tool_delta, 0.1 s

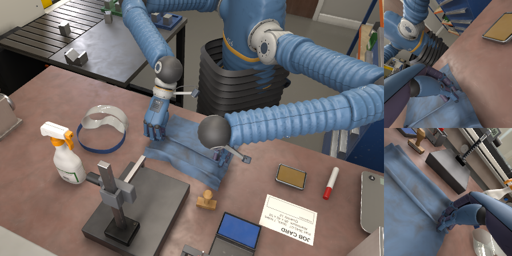R -74 753 667, 2 100 4, -43 4 -90, 0, tips 14 26 145, 22 40 141, 6 39 141, -11 42 138. L 130 753 570, -2 100 -4, -42 -5 -90, 0, tips 14 -30 144, 23 -43 142, 6 -43 142, -11 -41 138. Camera 769, 3 73 69, 100 -4 0

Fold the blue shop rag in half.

R500501493500500500500t501516500i499494497m500497499r500501500 L498501492501500500500t501482499i498507496m500505497r500499500
